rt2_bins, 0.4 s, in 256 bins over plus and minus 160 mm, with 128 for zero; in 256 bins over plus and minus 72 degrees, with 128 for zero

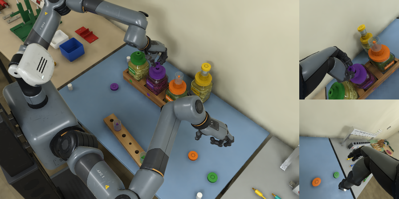R 500 -420 251, -1 -1 -100, 71 -70 0, 85, tips 17 -4 124, 28 97 125, 6 98 124, -13 40 66. L 579 15 224, 1 -1 -100, -100 0 -1, 18, tips 16 -29 123, 25 -64 124, 6 -62 125, -14 -43 57. Base. Camera -1 -706 1207, 35 47 -81, 81 -58 1

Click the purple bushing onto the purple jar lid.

0 128 128 128 128 128 128 29 128 128 128 128 128 128 128 128 128 128 128 128 129 129 128 128 128 128 248 128 128 128 128 128 128 128 128 128 128 128 128 128 128 128
